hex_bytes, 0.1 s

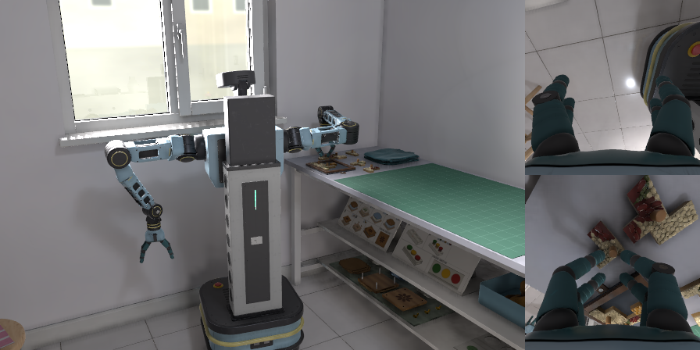R 319 580 2389, 0 100 0, 97 0 -26, 19, tips 19 -17 131, 19 18 131, -19 18 131, -19 -18 131. L -490 908 1875, 0 100 0, 97 0 26, 112, tips 19 66 131, 19 -66 131, -19 -66 131, -19 66 131. Base. Camera 1365, -1 28 96, 100 2 0

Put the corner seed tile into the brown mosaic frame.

800800800800800800E8D8008128008007F08008007F280080080D800800800800800800800000800800800800800800800800800800800800800800800
